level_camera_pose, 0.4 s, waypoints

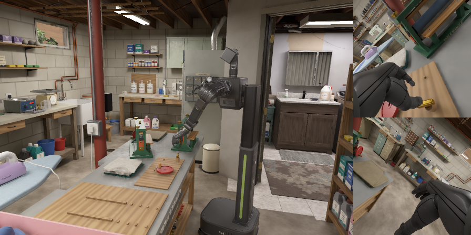R 215 280 2539, -18 98 -5, -97 -17 17, 80, tips 13 -7 104, 17 86 105, 3 85 105, -11 86 102, -23 85 87. L 12 544 1653, -2 100 1, 100 2 8, 15, tips 12 -19 105, 13 -59 105, 5 -36 62, -8 -34 55, -18 -33 50. Base. Camera 667, 0 20 98, 100 -2 0
R554570885482598495403483517080t500500500i500500500m500500500r500500500l500500500 L503636663498600501600502508015t500500500i500500500m500500500r500500500l500500500 B500500500

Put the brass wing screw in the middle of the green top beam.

R554570885483598495403483517081t500499500m500501500l500499501 L505639659499600500599501513015l500500499
